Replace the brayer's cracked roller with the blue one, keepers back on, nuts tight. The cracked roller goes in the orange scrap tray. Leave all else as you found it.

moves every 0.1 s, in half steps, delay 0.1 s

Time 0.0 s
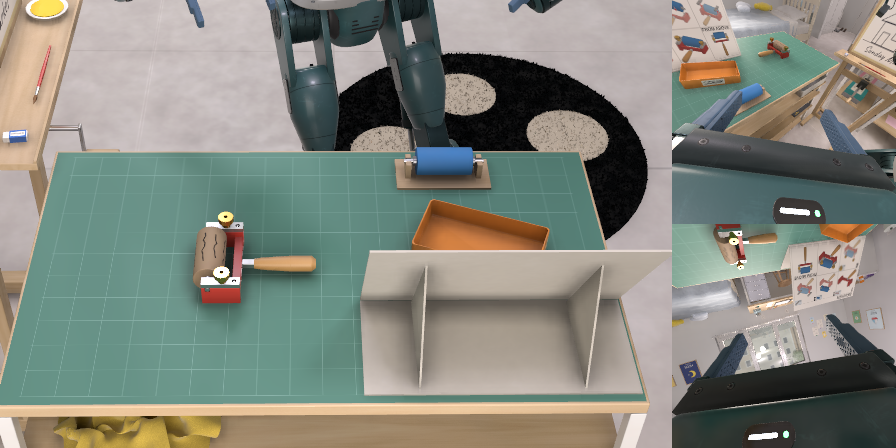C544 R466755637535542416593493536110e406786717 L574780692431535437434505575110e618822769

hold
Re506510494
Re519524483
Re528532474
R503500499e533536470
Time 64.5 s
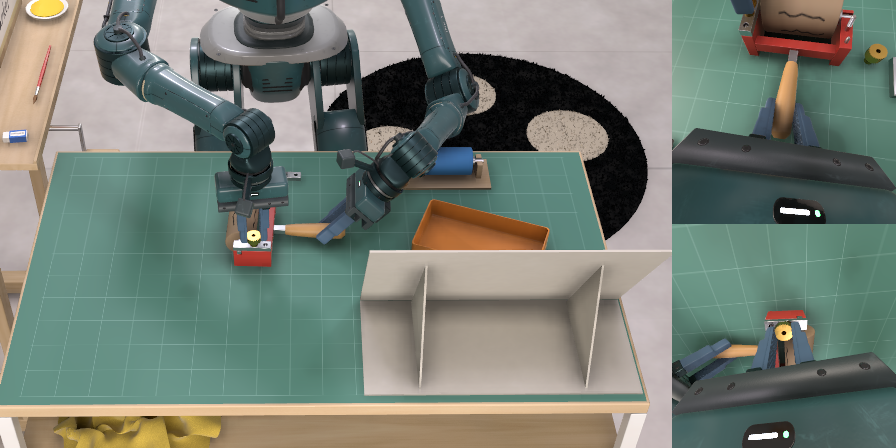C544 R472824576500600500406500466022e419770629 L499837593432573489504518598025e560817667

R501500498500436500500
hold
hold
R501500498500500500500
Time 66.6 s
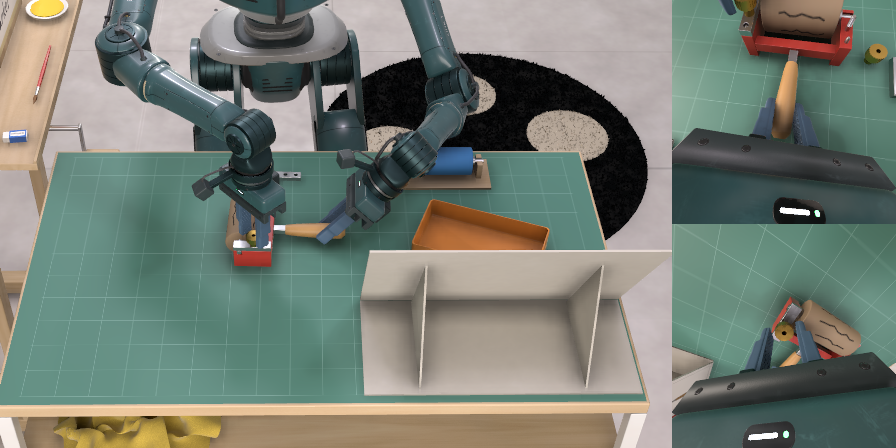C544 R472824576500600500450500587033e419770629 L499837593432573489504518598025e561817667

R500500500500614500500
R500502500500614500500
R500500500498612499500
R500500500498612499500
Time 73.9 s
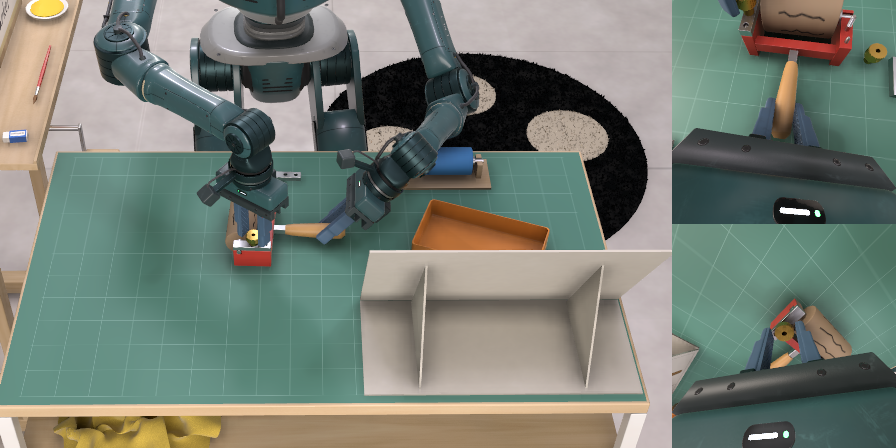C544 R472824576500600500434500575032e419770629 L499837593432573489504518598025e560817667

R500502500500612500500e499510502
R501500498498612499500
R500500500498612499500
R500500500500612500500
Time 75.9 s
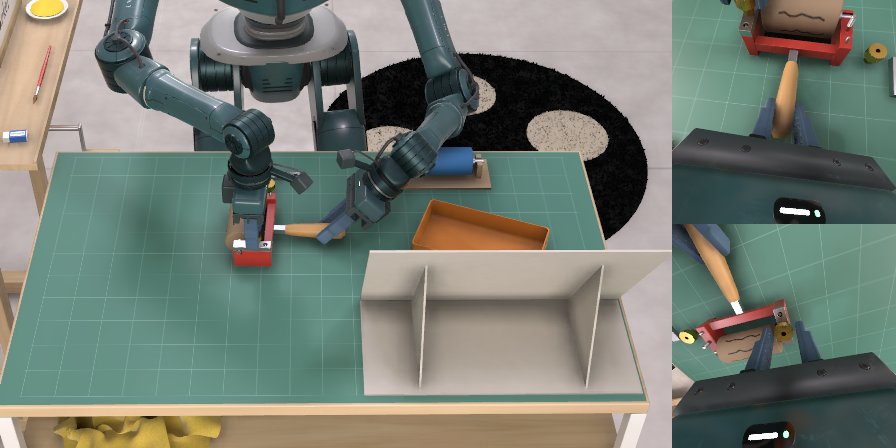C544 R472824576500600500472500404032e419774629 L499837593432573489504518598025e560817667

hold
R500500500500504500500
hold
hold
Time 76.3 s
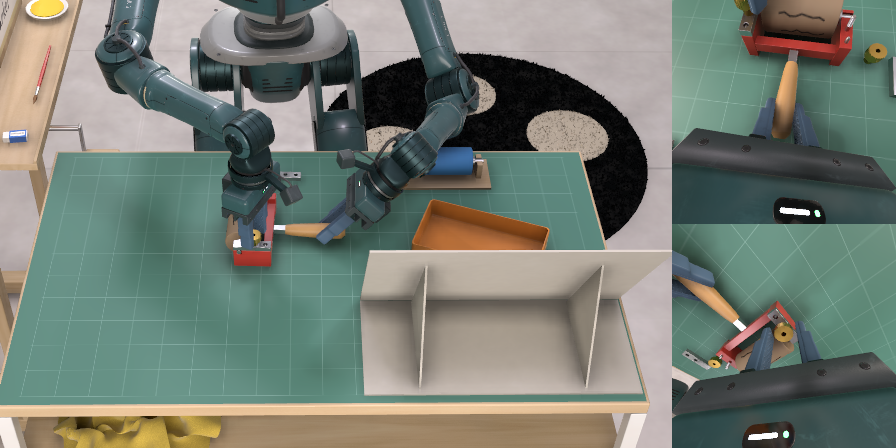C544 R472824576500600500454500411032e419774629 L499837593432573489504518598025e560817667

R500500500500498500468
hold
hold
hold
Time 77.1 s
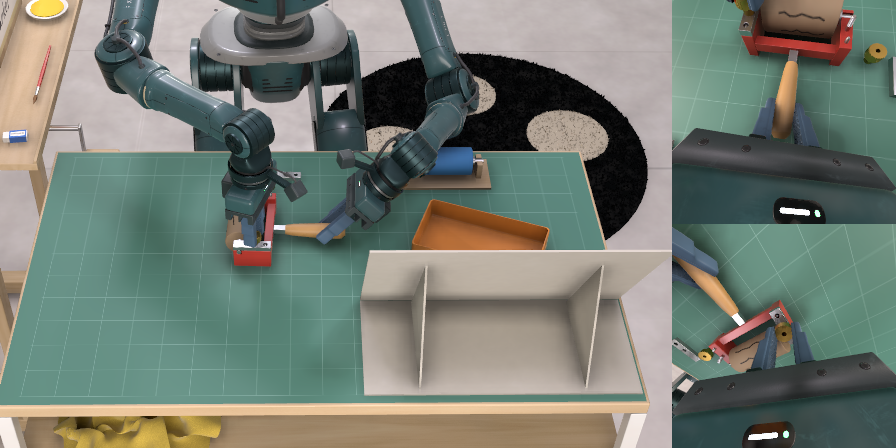C544 R472824576500600500485500401022e419774629 L499837593432573489504518598025e560817667

R501500498500388500500
R501500498500388500500
R501500498500386500500
R501500498500386500500
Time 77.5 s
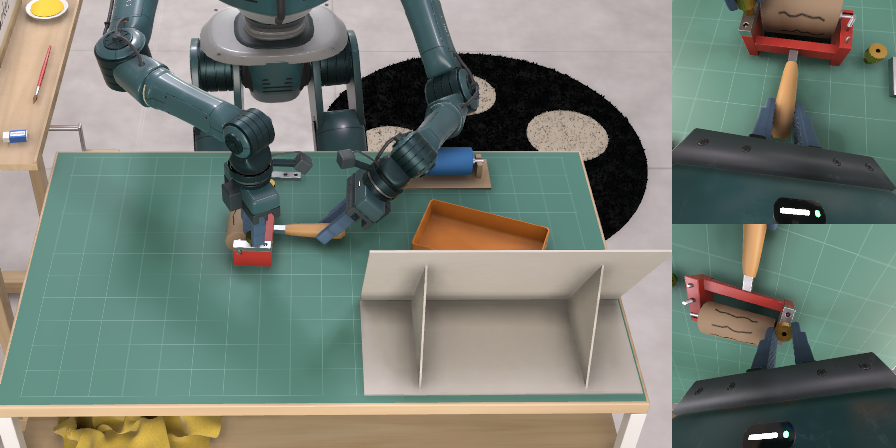C544 R472824577500600500563500422022e419773629 L499837593432573489504518598025e560817667

R501500498500388500500
R501500498500388500500
R501500498500388500500
R501500498500388500500
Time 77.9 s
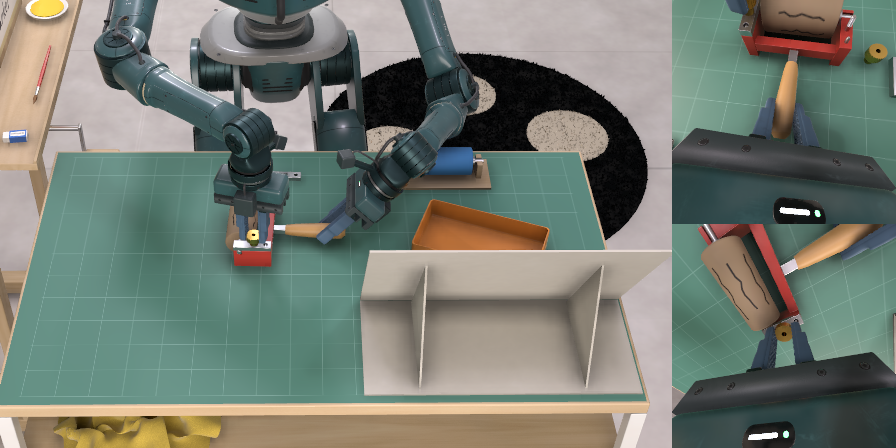C544 R472824577500600500599500484022e419772629 L499837593432573489504518598025e560817667

R501500498500388500500
R501500498500386500500
R501500498500386500500
R501500498500388500500
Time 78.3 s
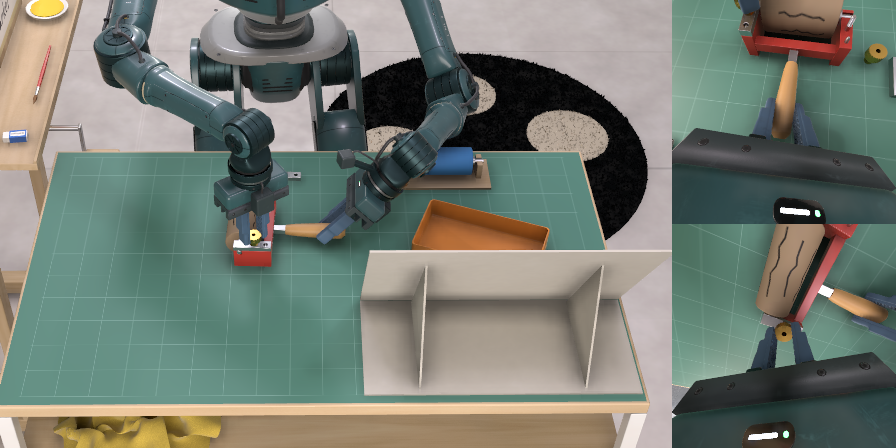C544 R471824576500600500571500570022e419771629 L499837593432573489504518598025e561818667

R501500498500388500500
R503500499500388500500
R503500499500388500500
R503500499500388500500
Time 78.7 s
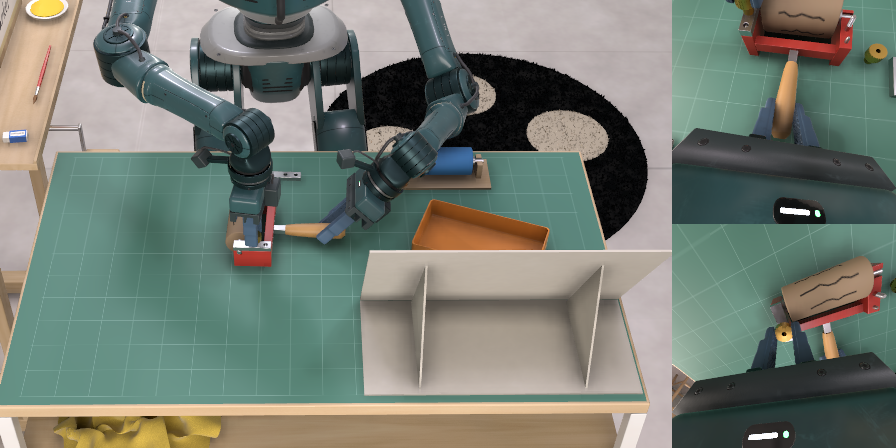C544 R471824576500600500497500600022e419770629 L499837593432573489504518598025e561818667

R502500501500386500500
R502500501500386500500
R502500501502388501500
R502500501502388501500
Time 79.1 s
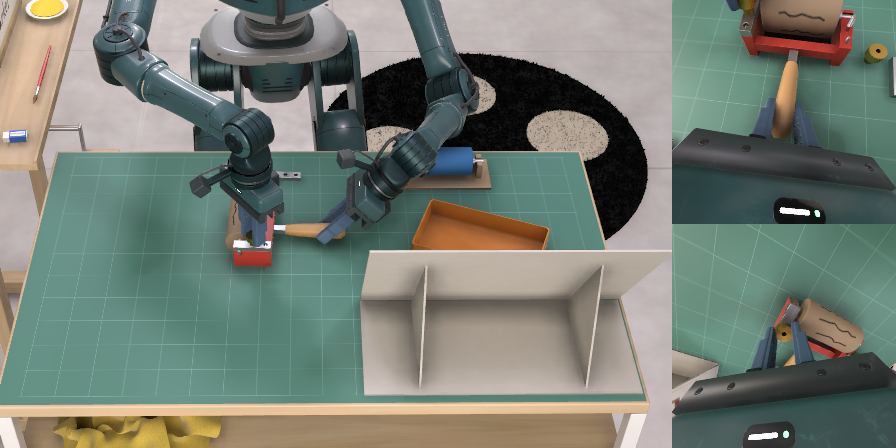C544 R471824576500600500424500565022e419770629 L499837593432573489504518598025e561818667

R502500501502386501500
R502500501502388501500
R502500501502388501500
R500500500502388501500
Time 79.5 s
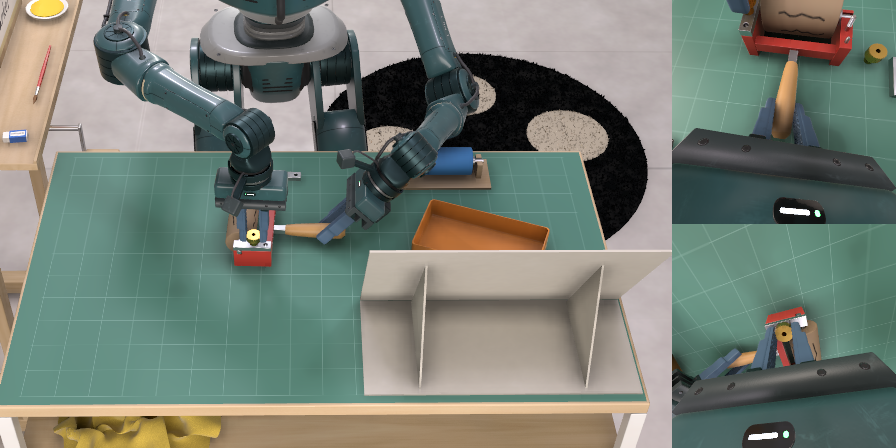C544 R472824576500600500401500488022e419769629 L499837593432573489504518598025e561818667

R500500500502394501500
R500500500500432500500
hold
hold
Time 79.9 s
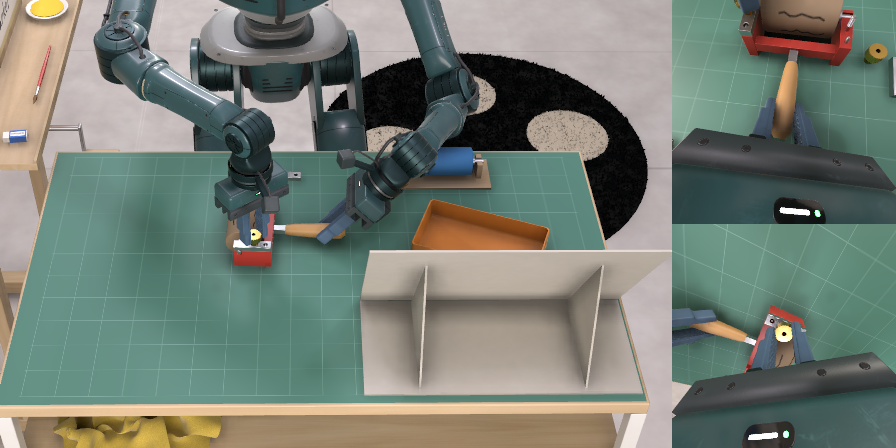C544 R472824576500600500419500441022e419769629 L499837593432573489504518598025e561817667

hold
R500500500500500500511
hold
hold
hold
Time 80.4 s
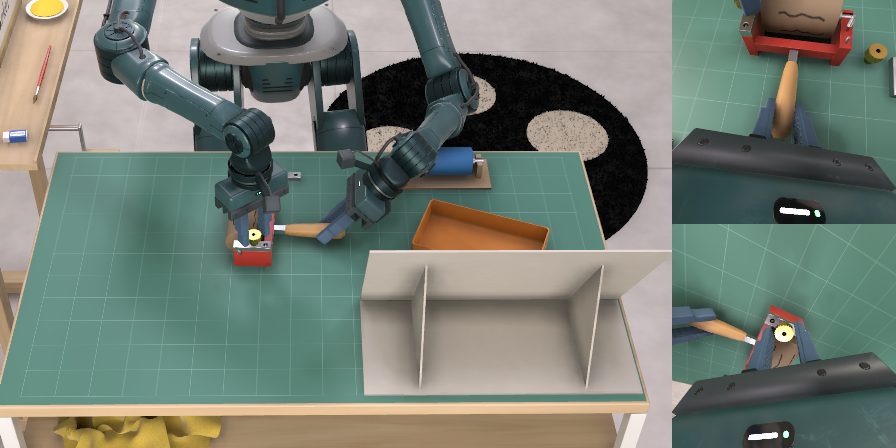C544 R472824576500600500420500441033e419769629 L499837593432573489504518598025e561817667

R500500500500526500500
R500500500500570500500
R500500500500600500500
R500502500500610500500
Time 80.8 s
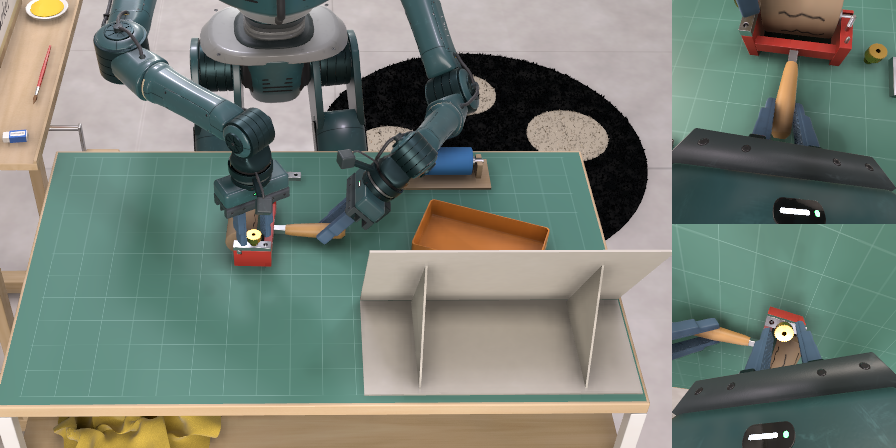C544 R472824576500600500408500461033e419769629 L499837593432573489504518598025e561817667

R500502500500612500500
R500500500500614500500
R500500500500614500500
R500500500500614500500
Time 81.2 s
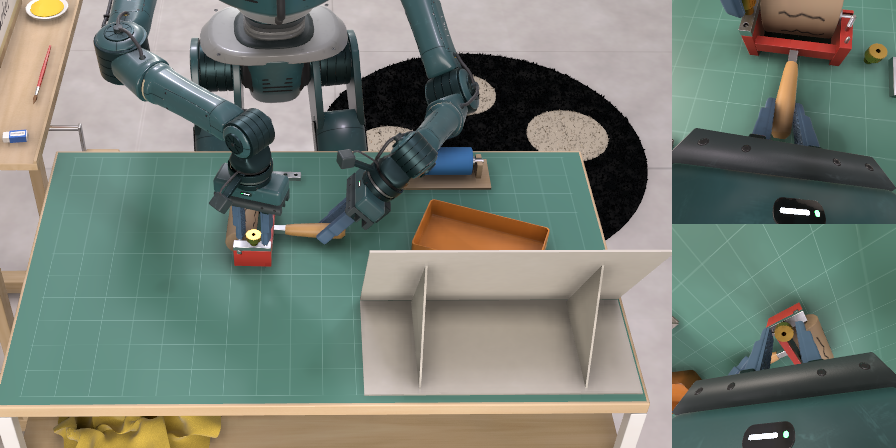C544 R472824576500600500414500550033e419769629 L499837593432573489504518598025e561817667

R500500500500612500500e503510499
R501500498499612502500
R500502500499612502500
R500500500498612499500
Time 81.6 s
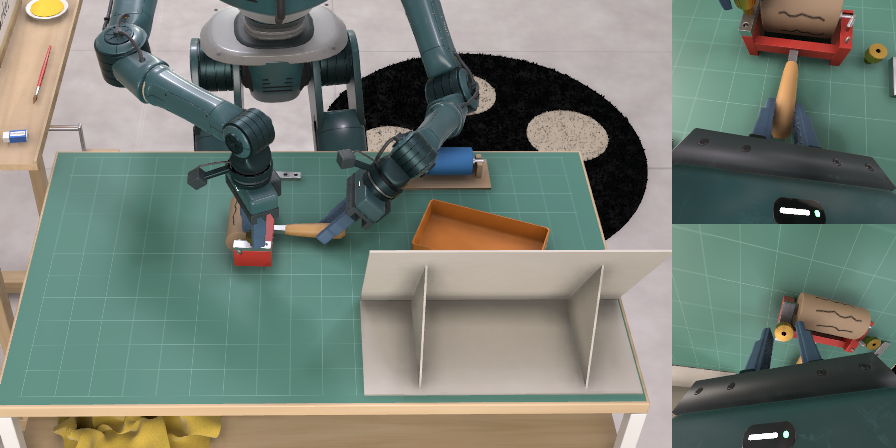C544 R472824576500600500479500598033e419771629 L499837593432573489504518598025e560817667

R500500500498612499500
R501500498500612500500
R502500501500612500500
R500500500500614500500
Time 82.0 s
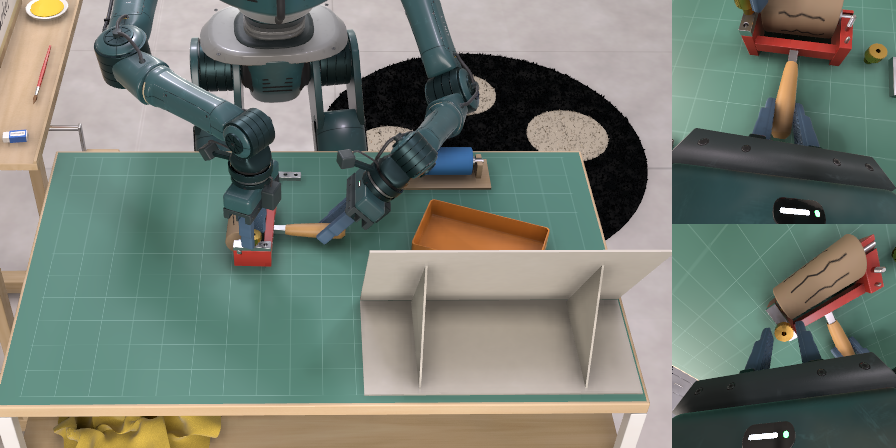C544 R472824576500600500558500582033e419771629 L499837593432573489504518598025e560817667

R500502500500614500500
R500502500500614500500
R500500500499612502500
R500500500499612502500
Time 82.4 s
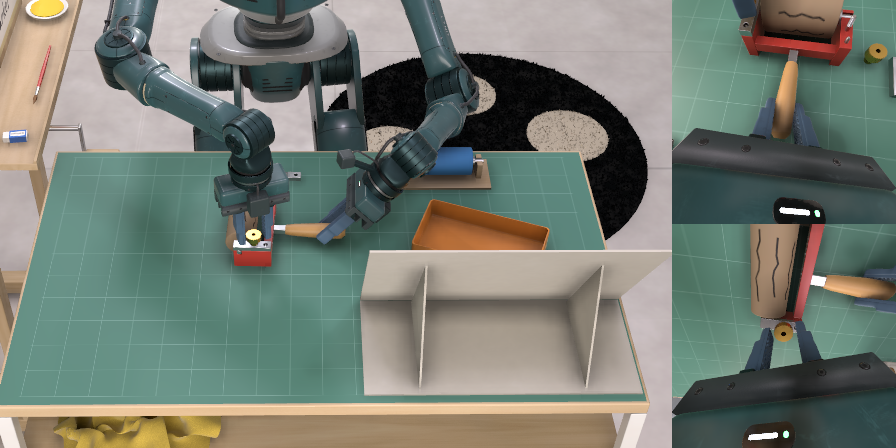C544 R472824576500600500599500511033e419772629 L499837593432573489504518598025e560817667

R500500500500612500500
R500500500498614499500
R500500500498614499500
R501500498500612500500
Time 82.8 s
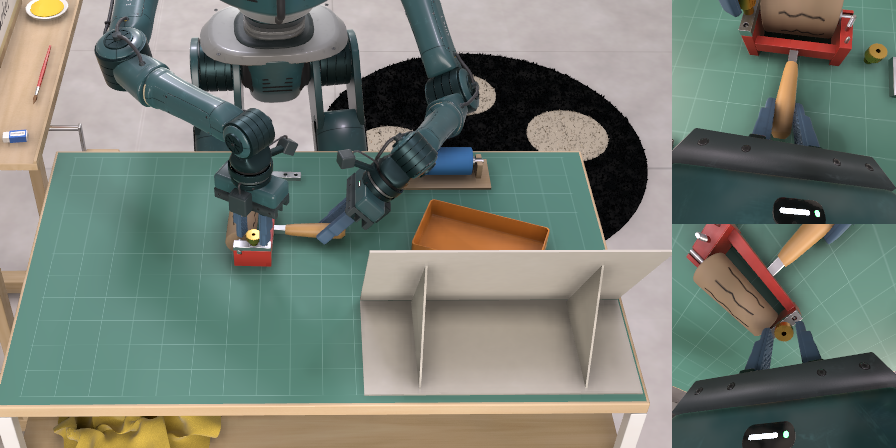C544 R472824576500600500575500434033e419773629 L499837593432573489504518598025e560817667

R501500498500612500500
R500500500500612500500
R500500500500612500500
R500500500500614500500
